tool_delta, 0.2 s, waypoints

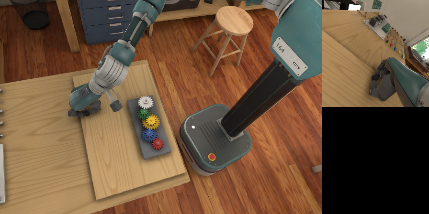R -154 761 353, 0 100 1, -93 1 -36, 10, tips 17 29 106, 18 64 108, 7 43 74, -10 40 66, -21 39 59. Base. Camera 771, 12 88 46, 99 -14 0

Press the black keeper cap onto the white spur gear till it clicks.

R500500500500500500495t500503500i500495500m500500500r500500500l500500500
